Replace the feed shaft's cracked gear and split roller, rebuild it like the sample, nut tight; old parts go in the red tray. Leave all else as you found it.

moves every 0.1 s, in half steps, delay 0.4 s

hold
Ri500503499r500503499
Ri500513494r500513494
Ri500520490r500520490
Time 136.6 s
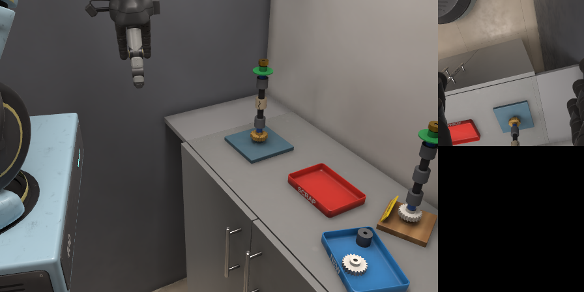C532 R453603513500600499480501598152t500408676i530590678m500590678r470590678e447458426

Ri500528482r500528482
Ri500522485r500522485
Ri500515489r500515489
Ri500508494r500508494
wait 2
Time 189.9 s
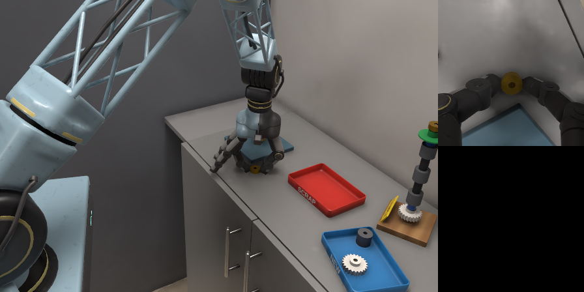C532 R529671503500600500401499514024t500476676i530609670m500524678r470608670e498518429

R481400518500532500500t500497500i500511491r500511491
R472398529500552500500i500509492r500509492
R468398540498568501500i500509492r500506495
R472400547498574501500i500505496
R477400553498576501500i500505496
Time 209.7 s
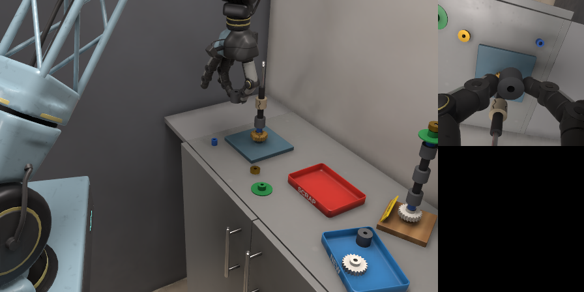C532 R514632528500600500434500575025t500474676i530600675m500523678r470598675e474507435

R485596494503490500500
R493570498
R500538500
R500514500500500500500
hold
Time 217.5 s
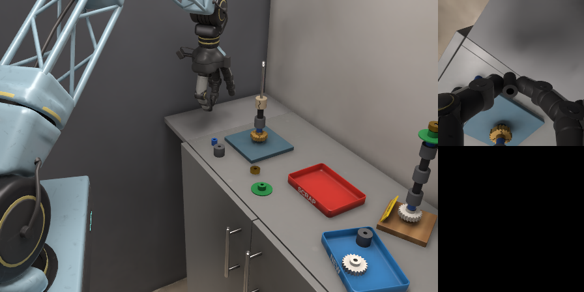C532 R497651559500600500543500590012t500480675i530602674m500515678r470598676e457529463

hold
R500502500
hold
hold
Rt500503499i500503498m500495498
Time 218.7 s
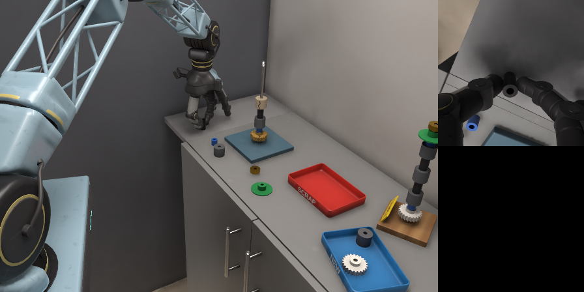C532 R491669562500600500555500584015t500479676i530602674m500517679r470598676e455540470

R505442493500496497500t500489500i500511493m500512499r500519488
R510418487496488493500t500488500i500514489m500512500r500517488
R523412465491472484500t500488500m500511500r500513490
R533418446485456473500t500492500i500509492m500508500r500505495
R541426431484446466500t500497500i500507494r500508493
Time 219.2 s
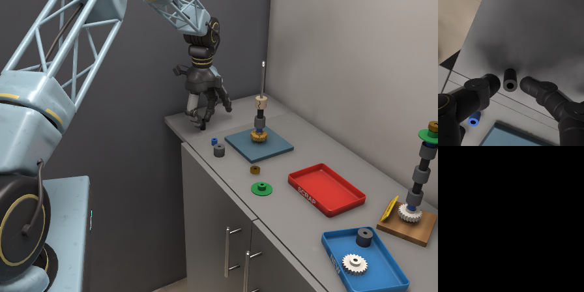C532 R491666562500600500555500584027t500473676i530609669m500523678r470606671e455538469

R546426427489444462500r500508493
R546426424493444461500r500506494e440414441
R549428425495444460500
R555436432497450463500
R566448444500458469500r500501499
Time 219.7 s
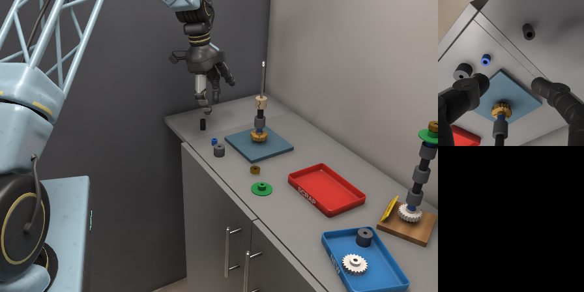C532 R499646551520598495526500597052t500461676i530623658m500536678r470620661e449523461

R567466467499472480500
R553484489499486490500
R533496501
hold
hold
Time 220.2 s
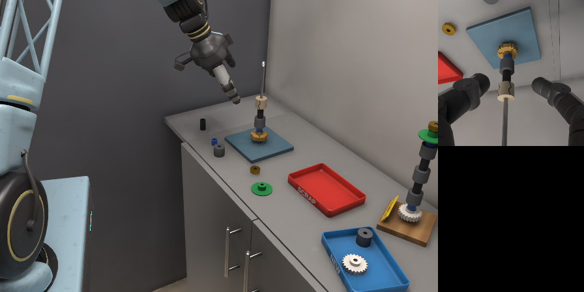C532 R513631536546589507486499599052t500461676i530624657m500537678r470624657e438504445

hold
hold
R513510502t500504500m500497500
R527520504t500505500m500495500
R546534508499500498500t500505500
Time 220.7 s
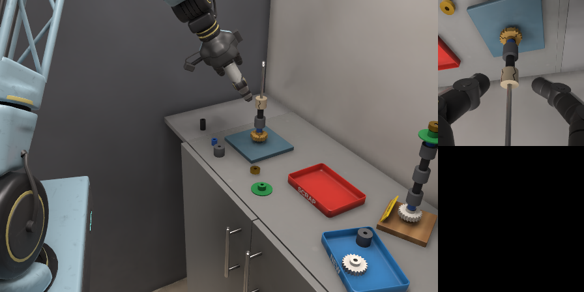C532 R520629535549587510480500598052t500461676i530624657m500537678r470625657e440503444

R553538510t500505500m500495500
R547536510t500505500m500495500
R536526506t500505500
R518514500t500505500m500495500
R507502499t500505500m500496500
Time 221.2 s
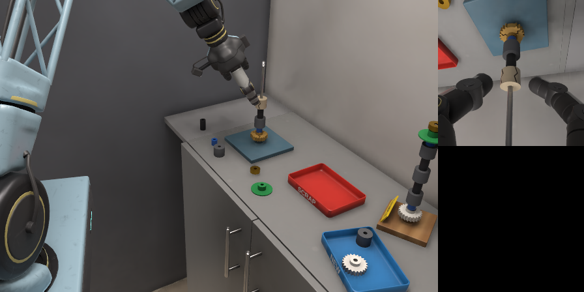C532 R526633536549587509480501598043t500466676i530624657m500532678r470625657e443506447

Rt500505500m500496500
Rt500505500m500496500
Rt500505500m500496500
Rt500501499m500498499
Rt500503499i500496503m500493498r500496503
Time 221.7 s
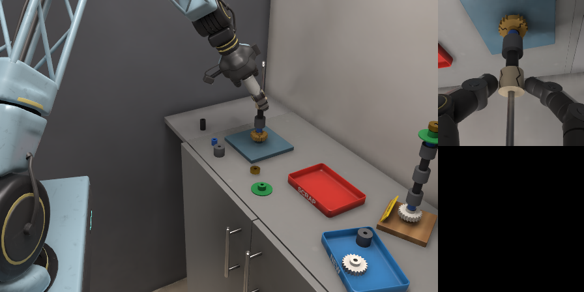C532 R532638537549586509480501598030t500472676i530624657m500526678r470625657e448511451

Rt500506497i500493506m500489496r500493506
Rt500506498i500493506m500490497r500493506
R502490499499500508500t500507498i500492506m500490497r500492506e518496493
R506474500496500527500i500492506r500492506e550492479
R510456499494500542500i500492506r500492506e572496473
R511448501491500552500i500492505r500492505e584510479
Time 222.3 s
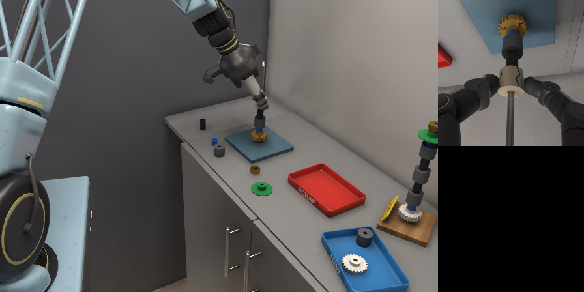C532 R532638537549586510480501598026t500475676i530621660m500524678r470622659e448511451

R510446502490500556500i500492505r500492505e593524486
R510444502488500560500i500492505r500492505
R511444501488500560500i500492505r500492505
R508448501492500549500i500492504r500492504
R504450499495500531500i500495503r500492504
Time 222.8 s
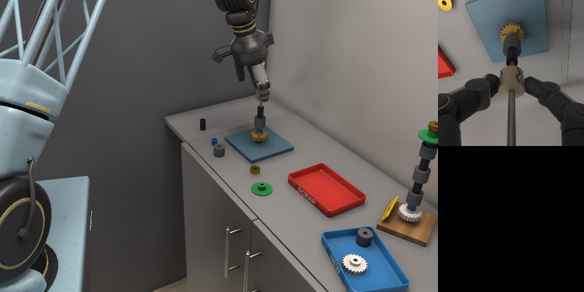C532 R533630537524597505480500598025t500475676i530609669m500524678r470609669e459511447

R499448498501500510500
R497446500502500496500i500497501r500496502
R496446498504500483500i500499500
R496444498503500476500
R495442497503500482500i500498500
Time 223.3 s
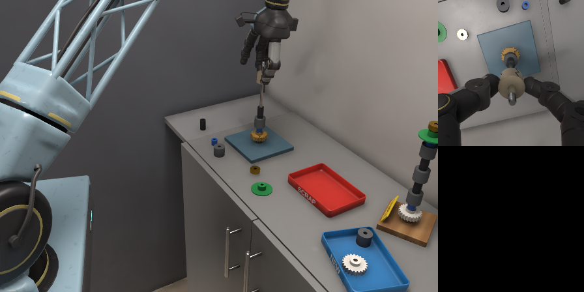C532 R534619537488599497480500598025t500475676i530599675m500524678r470598674e479521446

R499444496501502492500
R511466485500512497500
R523490468499524498500
R541518449500528500500
R560540438500526500500
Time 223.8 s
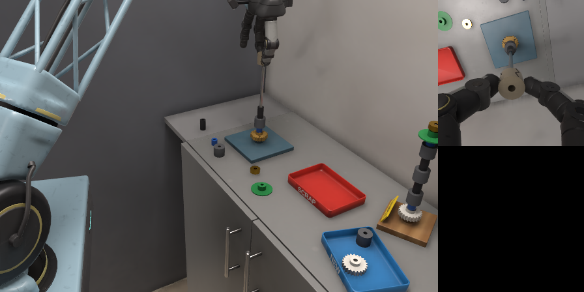C532 R533604537499600500480500598025t500475676i530596676m500524678r470595676e472512442

R571560435500516500500
R572568439500504500500
R566574439500490500500e536514490
R563574439500484500500
R558574435500478500500
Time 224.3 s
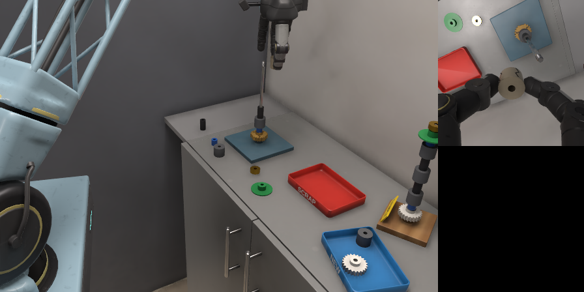C532 R543606527501600500499500600025t500475676i530594676m500524678r470595676e473509438

R557574434500474500500
R556576429500472500500
R553576429500470497500
R550576429500470497500
R551576430500468500500
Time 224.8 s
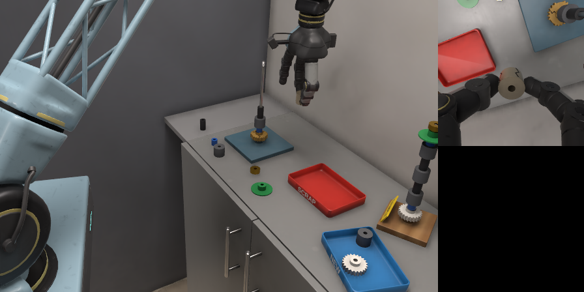C532 R559624512500600500488500599025t500475676i530594676m500524678r470595676e483512435

R551578433500470500500
R546576437500472500500
R531566456500480500500e533526493
R516554476500490500500e521522503
R505534493e508514506
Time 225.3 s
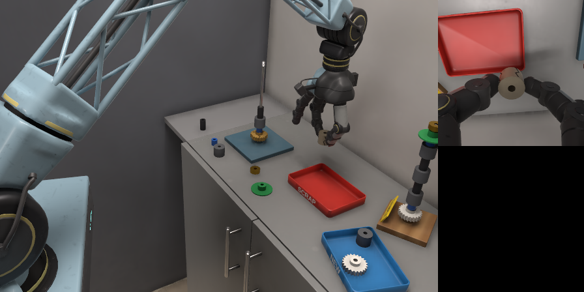C532 R570642496500600500464500593025t500475676i530594676m500524678r470595676e495516429

Re503504500
R502500499500500497500
hold
hold
R494510502
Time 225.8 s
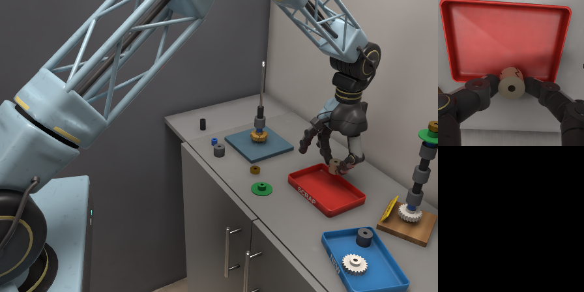C532 R577657487499600500451500587025t500475676i530594676m500524678r470595676e503522427

R490524503
R490542503
R495550504
R498544501
R500530500
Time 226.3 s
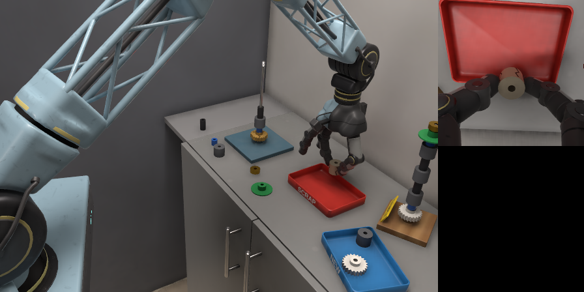C532 R577659487500600500451500587025t500475676i530594676m500524678r470595676e503522427

R499514498
hold
R500500500
hold
hold
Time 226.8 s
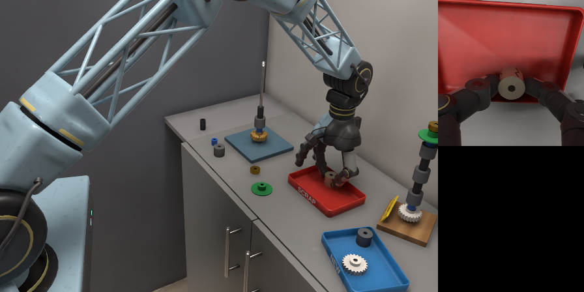C532 R576668488500600500451500587025t500475676i530594676m500524678r470595676e505527430

hold
R500500500t500505499m500492498
R500502500t500502499m500497499
Rt500499500m500501500
hold
Rt500499500m500501500
R500496500t500499500m500501500
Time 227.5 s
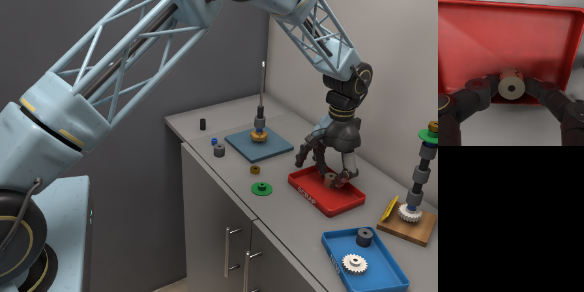C532 R576669488500600500451500587025t500475676i530594676m500524678r470595676e506527430

R500486500t500496500i500502499m500503500r500502499
R498470501t500492500i500511495m500506500r500511494
R493444504500494500500i500520489m500506500r500519489
R479424510500486500500r500520488
R452424527502470499500t500497500i500516489r500519488
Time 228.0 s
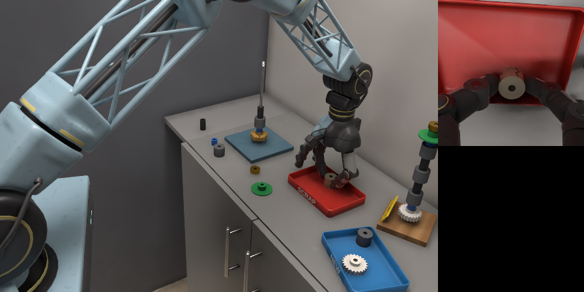C532 R576669488500600500451500587029t500474676i530594676m500526678r470595676e506527430

R426438542503456495500i500512491
R409454553509452489500i500509493r500508493e440440491
R402462554517460483500i500506495r500505496e432436484
R399470554525472477500i500504497
R401476553531486474500
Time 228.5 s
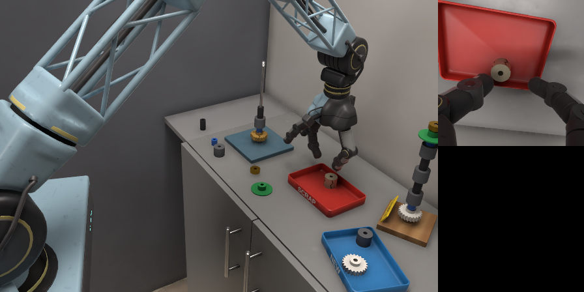C532 R572655490501600501443500582043t500466676i530614665m500532678r470616664e501519426

R409478551530500477500e428448490
R424482546524510482500e433462504
R432486544518516484500e430476520
R443488541512520490500e428486532
R450490534509522492500e426494539
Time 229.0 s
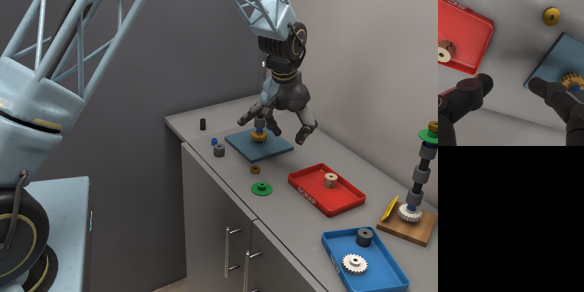C532 R548646504515597519421500561043t500466676i530625657m500532678r470625657e484503422

R460490534505524493500e426498542
R457490533505524493500e424502543
R457488536503528495500e421504543
R457488536503532495500e421508543
R456488537502534496500e427514544
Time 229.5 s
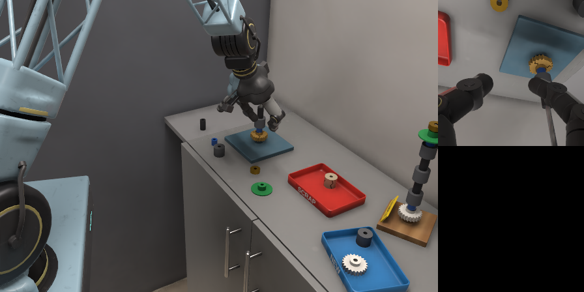C532 R532643515531590529432500573043t500465676i530625657m500532678r470625657e466497427

R457488539502534496500e434516540
R461486544502538496500e440522543
R467486551502542496500
R485486550500538494500
R513492537500524497500
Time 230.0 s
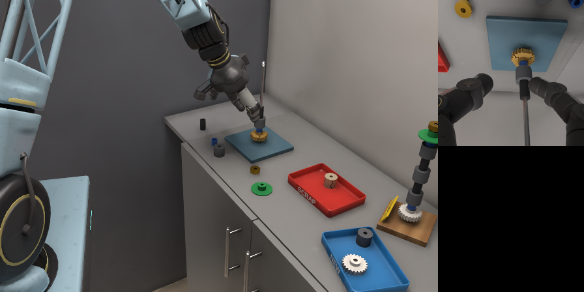C532 R521640524541588522453500588043t500465676i530625657m500532678r470625657e448499437

R528496518500510497500
R525498505
R506500500500500500500
hold
hold
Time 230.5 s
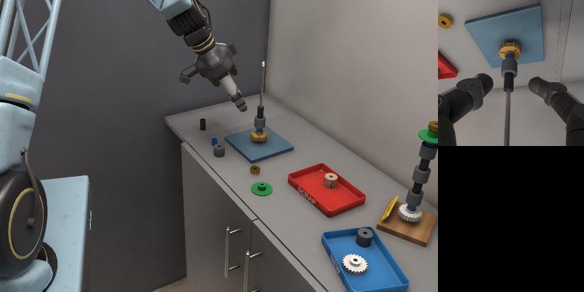C532 R517637534549587511478500598044t500465676i530625657m500532678r470625657e437506447

hold
hold
R513508502t500504500m500496500
R528518505t500505500m500495500
R546532508t500505500m500495500
R555538509t500505500m500495500
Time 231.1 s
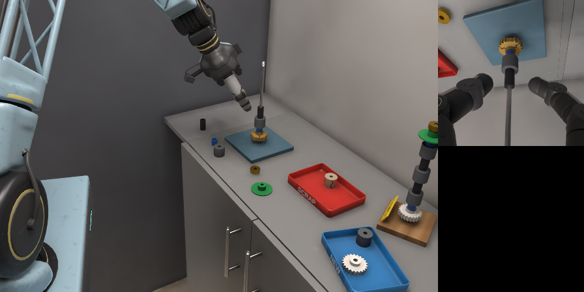C532 R520637535549587510480500598044t500465676i530625657m500532678r470625657e438507448

R549536508t500505500m500495500
R535526507t500505500m500495500
R518512503t500505500m500495500
Rt500505500m500495500
Rt500505500m500495500
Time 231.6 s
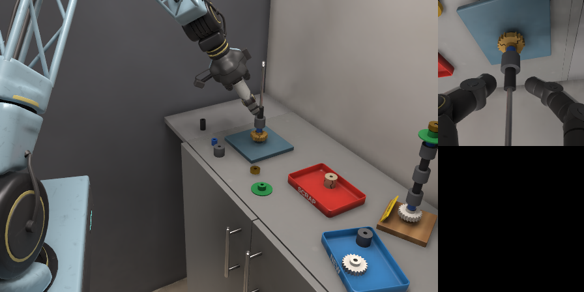C532 R527642536549587510480500598034t500470676i530625657m500527678r470625657e444511452

Rt500505500m500495500
Rt500505500m500495500
Rt500505500m500495500
Rt500501500m500498499
Rt500503498i500497502m500493497r500498501
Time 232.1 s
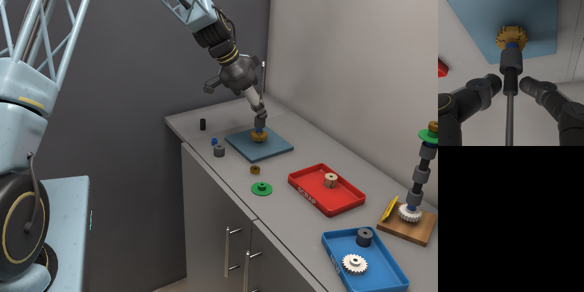C532 R532646537549587510480500598019t500477676i530625657m500520678r470625657e447515454

Rt500506497i500493506m500489495r500494505
Ri500493506r500492507
Rt500507498i500492506r500492506
R500488500i500492506r500492506
R500466500t500506498i500492506r500492506
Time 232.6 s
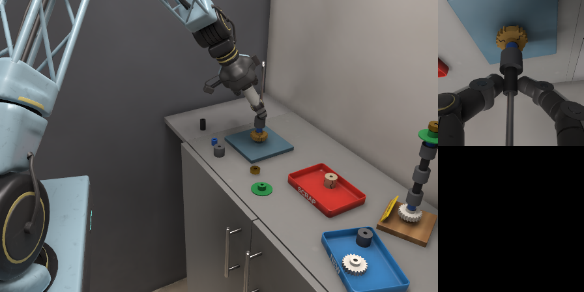C532 R532646537549587510480500598013t500480676i530623658m500517678r470623658e447514454

R502448499500500506500i500492505r500492505e508476475
R504440499496500519500i500492505r500492505e541476465
R507440499492500533500i500492505r500492505e571484461
R510442499490500547500i500492505r500492504e588500470
R511442501489500559500i500492504r500493504e588520486
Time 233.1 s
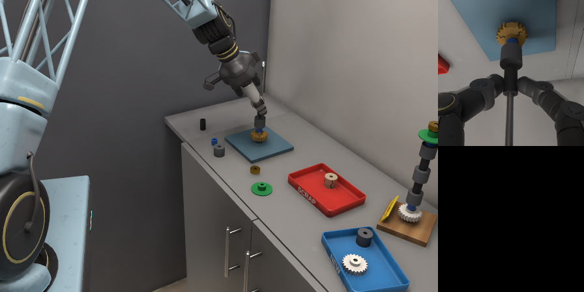C532 R532642537549587510480500598012t500481676i530612667m500516678r470612667e447513453

R513444502488500563500e598542498
R513448502488500563500r500495502e608560503
R508450501491500552500i500496501r500497501e591556502
R506452498496500535500
R500450497498500513500r500498501
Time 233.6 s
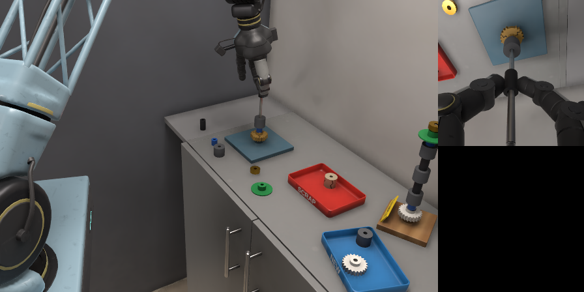C532 R533627537516599503480500598012t500481675i530599675m500516678r470600674e461511447

R499448498502500496500
R496444498503502485500
R496442498505502478500
R496442498503500482500
R497442497
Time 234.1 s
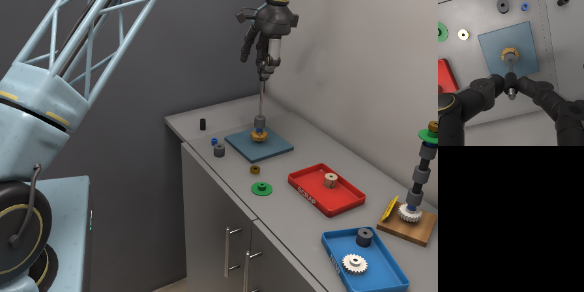C532 R534615538488599497479500598012t500481675i530594676m500516678r470596676e478520447

R512460487500504497500
R528490474499512498500
R545528457499522498500
R558556448500528500500
R561582448500528500500
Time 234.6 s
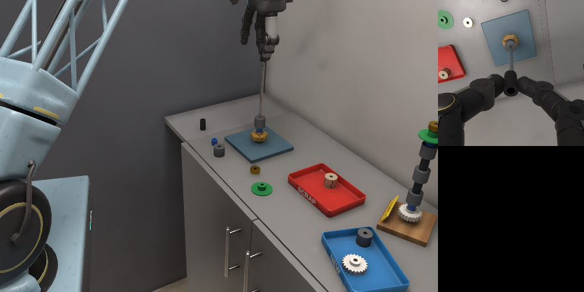C532 R534601537500600500480500598012t500481675i530594676m500516678r470595677e470511442

R553598458500524500500
R541610471500522500500e525532518
R534614479500520500500e524538525
R531614481500522500500e523542525
R530614480502526499500e525542523
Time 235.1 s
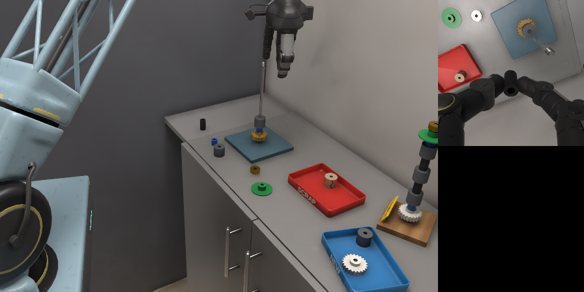C532 R546612527500600500499500600012t500481675i530594676m500516678r470595677e474511440

R528612474502540499500e521542524
R525608468502554499500e516540525
R520604468500556500500e512540527
R512606474500546500500
R507588486502528499500
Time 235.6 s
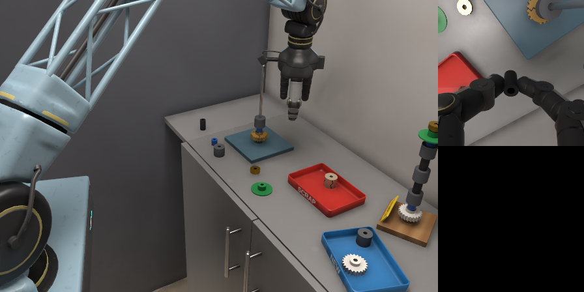C532 R554641521500600500520500598012t500481675i530594676m500516678r470595677e481521445

R502566493502512499500
R500534497
hold
hold
hold
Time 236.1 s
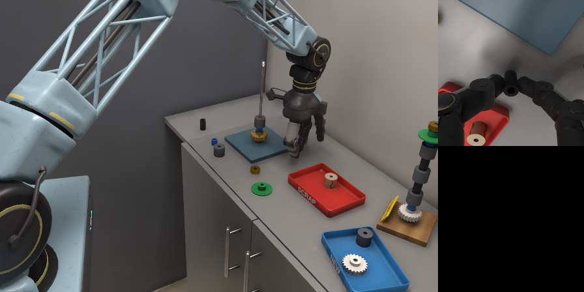C532 R558664516500600499554501584012t500481675i530594676m500516678r470595677e485532452

hold
R500500500m500491497
R500502500t500502499m500496499
Rt500499500m500501500
hold
Rt500499500
R500496500t500499500m500501500
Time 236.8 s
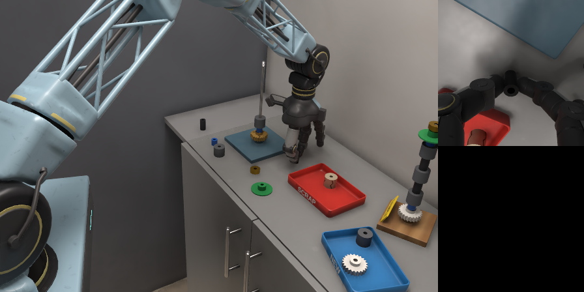C532 R558669515500600500555500584012t500481675i530594676m500516678r470595677e486534453

R500486500t500498500i500502499m500502500r500502499
R499470498t500494500i500507497m500506500r500507497
R494444490500496500500t500491500i500515492m500509500r500517491
R485426479499492498500t500488500i500522487m500511500r500517490
R467428452497480497500t500487500i500519488m500512500r500516490
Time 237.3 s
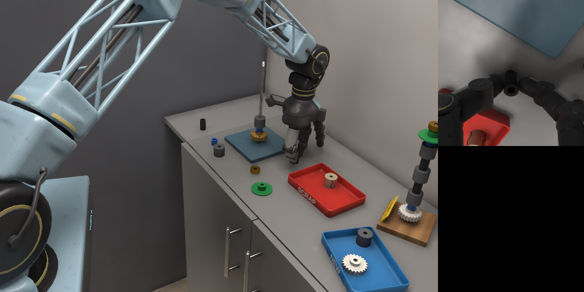C532 R558669515500600500555500584016t500479676i530594676m500518678r470595677e486534453

R446448427497468497500t500489500i500516489m500510500r500513490
R430462415496456493500t500493500i500509493m500507500r500511491e443410446
R420468421494452487500i500506495r500506495
R411476447493448477500r500505496e417422460
R410484471491448468500r500505496e419434464
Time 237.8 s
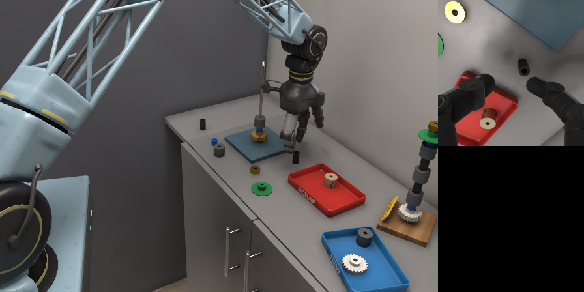C532 R555656511502600500549499587038t500468676i530615665m500530678r470612667e481523447

R415492493493452464500r500504496e424450475
R427496512496462467500e427470494
R438500526500470472500r500503497e428484511
R445502531501472473500r500505496e425494519
R447498545502476475500r500503497e427500525
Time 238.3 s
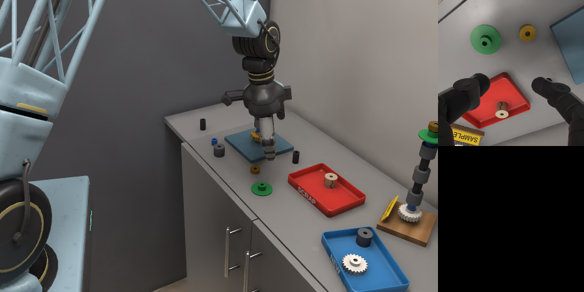C532 R534649495520598500506499600052t500462676i530624657m500536678r470622659e465502434

R446494572503480476500r500503497e435510532
R451490597503488482500
R464490609501496489500
R481486611503502495500
R501486607503506497500
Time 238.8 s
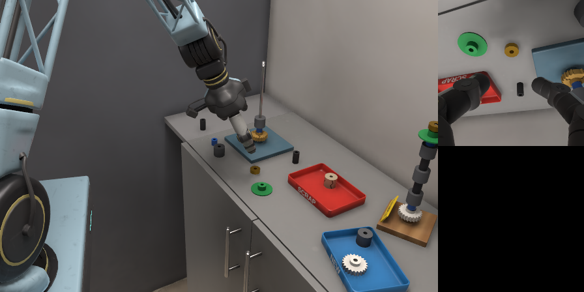C532 R520648503542590509480500598052t500461676i530624657m500536678r470624658e447497436

R520488588
R535494557
R538498526500500500500
R525498508
hold
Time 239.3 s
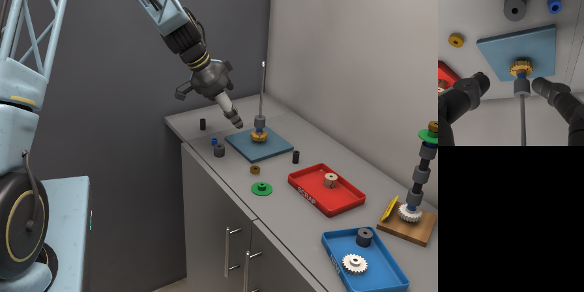C532 R514645529549587510479500598052t500461676i530624657m500536678r470625657e440505446

R499500498502500499500
hold
hold
R513508502t500501500m500498500
R528518505t500505500m500495500
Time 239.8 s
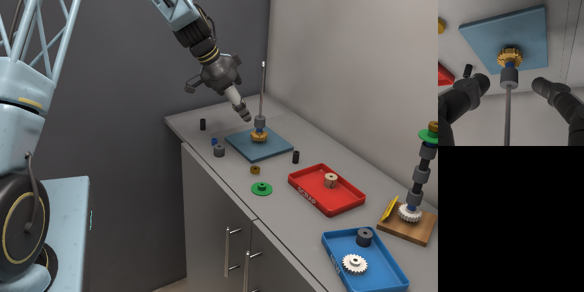C532 R520645535549587510480500598052t500461676i530624657m500537678r470625657e445509450

R546532508
R555538509t500505500m500495500
R551536507t500505500m500495500
R536526506t500505500m500495500
R518512503t500505500m500495500
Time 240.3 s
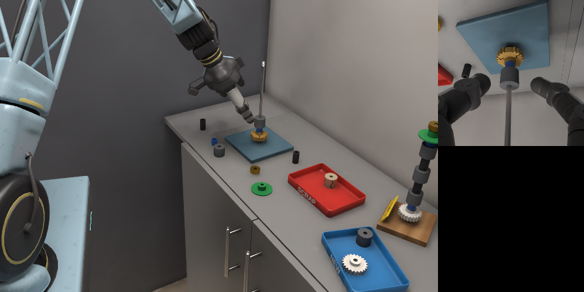C532 R523647536549586510480500598047t500463676i530624657m500534678r470625657e446511451

Rt500505500m500495500
Rt500505500m500495500
Rt500505500m500495500
Rt500505500m500495500
Rt500501500m500497499
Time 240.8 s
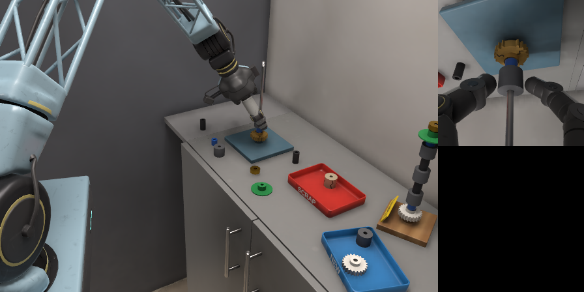C532 R532653537549587510480500598033t500470676i530624657m500527678r470625657e453517455

Rt500504498i500496503m500493497r500496504
Rt500506498i500493506m500489496r500493506
Ri500493506r500493506
R499488498t500507498i500492506r500492506
R499466498i500492506m500490497r500492506
R500444500i500492506r500492506
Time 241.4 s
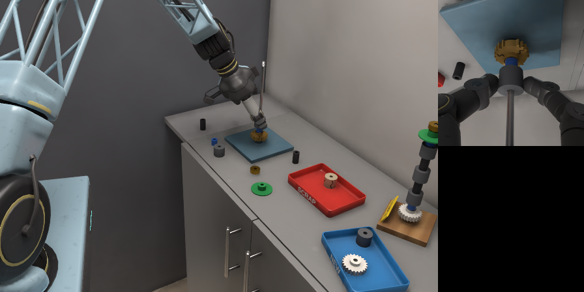C532 R532653537549586510480500598026t500474676i530624658m500523678r470624657e453517455

R502432499i500492505r500492505
R502430499498500507500i500492505r500492505e514468464
R504430499496500519500i500492505r500492505e543472458
R507434499493500535500i500492505r500492505e567486459
R510440499490500547500i500493504r500493504e579504470
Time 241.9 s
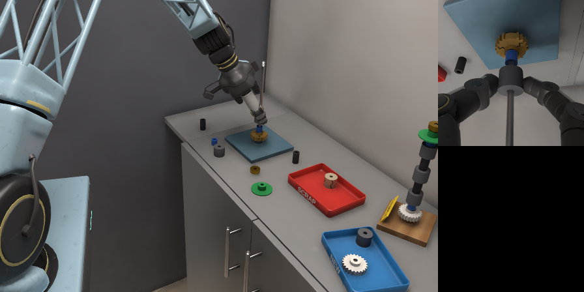C532 R532648537549586510480500598025t500474676i530612667m500523678r470613667e453514453

R511446501490500556500e582524486
R511446501489500562500e594542496
R511446501488500563500
R508448501491500552500i500498501m500489496r500498501
R506450500494500536500
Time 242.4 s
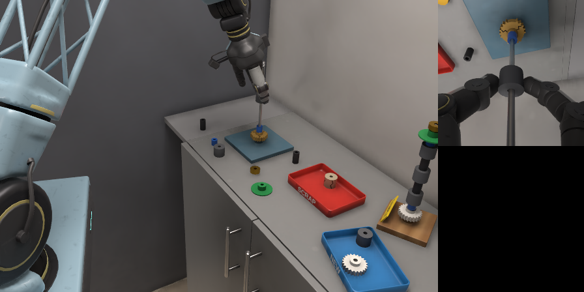C532 R533633537535593507480500598025t500475676i530602673m500523678r470602673e463509444

R502448499497500515500
R499446498500502497500
R496446498503502482500
R496438498505500475500
R496440498503500482500
